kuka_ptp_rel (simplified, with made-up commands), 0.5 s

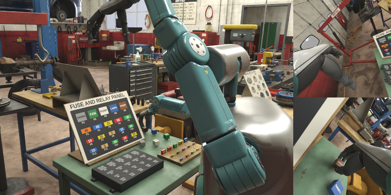R joints 42 66 -16 46 58 -52 4, 477 -744 37, 1 -2 -100, 80 -61 2, 25, tips 15 27 124, 24 66 125, 6 66 125. L joints 155 -20 -63 11 71 -108 32, 454 -19 608, 10 0 -100, -100 0 -10, 96, tips 15 12 123, 21 -106 124, 4 -106 125. Torso joints 295. Base. Camera 171 824 639, 18 -95 -25, -98 -19 2

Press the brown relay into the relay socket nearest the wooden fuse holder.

R: PTP_REL {A1 5.53, A2 5.45, A3 1.36, A4 7.21, A5 1.78, A6 -11.23, A7 -1.86}
R: GRIP(7.2)
R: SET_thumb({thumb_x 2.6, thumb_y 22.8, thumb_z -9.9})
R: SET_index({index_x -1.5, index_y -11.9, index_z -4.6})
R: SET_middle({middle_x -0.8, middle_y -11.8, middle_z -5.1})
